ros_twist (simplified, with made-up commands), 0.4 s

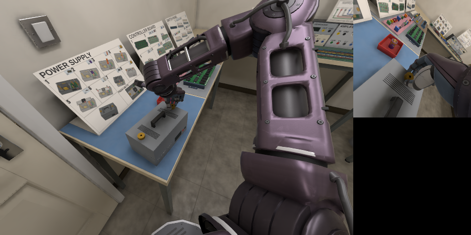R 482 -238 130, 0 0 -100, 52 -85 0, 17, tips 13 25 105, 20 54 105, 5 54 105, -8 36 47, -18 35 43. Base. Head -31 46. Camera 120 -44 483, 60 -36 -72, -51 -86 0

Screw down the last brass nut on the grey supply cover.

twist: {linear: {x: 0.001, y: 0.001, z: 0.000}, angular: {x: 0.01, y: 0.00, z: 0.59}}
gripper: {position: 0.021}
thumb: {thumb_x: -0.009, thumb_y: -0.039, thumb_z: 0.010}
index: {index_x: 0.003, index_y: 0.024, index_z: 0.005}
middle: {middle_x: 0.000, middle_y: 0.020, middle_z: 0.005}
ring: {ring_x: 0.000, ring_y: -0.001, ring_z: 0.001}
little: {little_x: 0.000, little_y: 0.000, little_z: 0.000}
cmd_vel: {linear: {x: 0.000, y: 0.000}, angular: {z: 0.000}}
head: {pan: 0.00, tilt: 0.00}
